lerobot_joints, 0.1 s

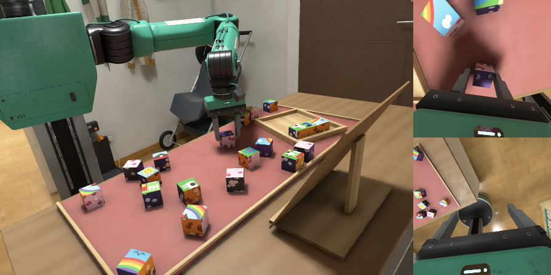R joints 115 45 -89 107 -67 102 -115, 514 -199 331, 0 0 -100, 0 -100 0, 110. L joints 71 88 -83 124 83 -81 21, 406 452 46, -1 0 -100, -27 -96 0, 52. Torso joints 589. Base. Camera 1077 73 385, -83 38 -41, 46 88 -11
{"right_j1.pos": 115.2, "right_j2.pos": 44.7, "right_j3.pos": -89.5, "right_j4.pos": 106.8, "right_j5.pos": -67.3, "right_j6.pos": 102.0, "right_j7.pos": -115.4, "right_grip.pos": 100, "left_j1.pos": 71.0, "left_j2.pos": 88.5, "left_j3.pos": -83.2, "left_j4.pos": 124.1, "left_j5.pos": 82.6, "left_j6.pos": -80.6, "left_j7.pos": 20.9, "left_grip.pos": 47, "t1.pos": 588.7, "forward.pos": 0.0, "left.pos": 0.0, "turn_left.pos": 0.0}

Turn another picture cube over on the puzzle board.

{"right_j1.pos": 115.2, "right_j2.pos": 44.7, "right_j3.pos": -89.5, "right_j4.pos": 106.9, "right_j5.pos": -67.3, "right_j6.pos": 102.0, "right_j7.pos": -115.3, "right_grip.pos": 100, "left_j1.pos": 70.9, "left_j2.pos": 88.8, "left_j3.pos": -83.3, "left_j4.pos": 124.9, "left_j5.pos": 82.3, "left_j6.pos": -80.4, "left_j7.pos": 21.4, "left_grip.pos": 47, "t1.pos": 588.7, "forward.pos": 0.1, "left.pos": 0.0, "turn_left.pos": 0.0}
